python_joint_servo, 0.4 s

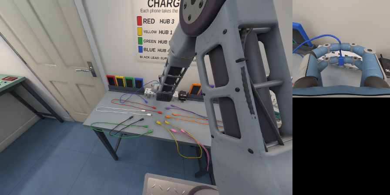R joints -22 38 124 19 -48 76, 907 199 974, 90 11 -43, 18 -98 13, 0, tips 19 -8 130, 18 5 131, -18 13 129, -18 -14 130. Torso joints 438. Base. Head 9 42. Camera 282 203 1415, 73 11 -67, 15 -99 0
arm.servo_j([-0.393, 0.664, 2.166, 0.331, -0.834, 1.320])
arm.gripper.move(0.000)
arm.move_thumb(0.019, -0.008, 0.130)
arm.move_index(0.018, 0.005, 0.131)
arm.move_middle(-0.018, 0.013, 0.129)
arm.move_ring(-0.018, -0.014, 0.130)
torso.move(0.438)
base.move(0.000, 0.000, 0.000)
head.move(0.151, 0.740)

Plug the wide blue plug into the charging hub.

arm.servo_j([-0.436, 0.934, 2.018, 0.444, -1.341, 1.483])
arm.move_thumb(0.019, 0.005, 0.120)
arm.move_index(0.018, -0.018, 0.114)
arm.move_middle(-0.018, -0.007, 0.116)
arm.move_ring(-0.018, 0.006, 0.116)
head.move(0.150, 0.740)
